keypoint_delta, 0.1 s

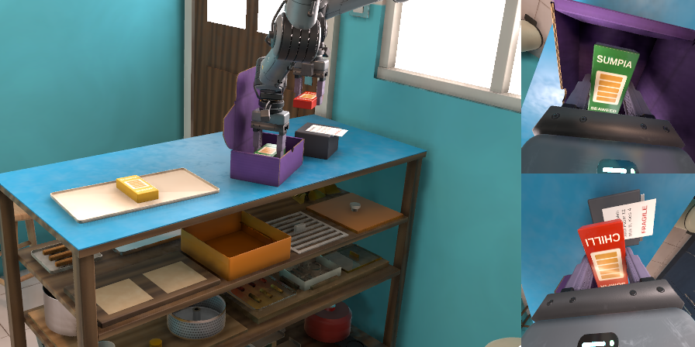R 166 449 1875, 0 100 0, 93 0 -36, 57. L 50 564 1689, 0 100 0, -93 0 37, 57. Base. Camera 622, 2 35 94, 100 -5 0

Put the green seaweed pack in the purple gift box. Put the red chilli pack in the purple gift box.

R500500500504500498496500501 L500524500504499498496500502 B500500500
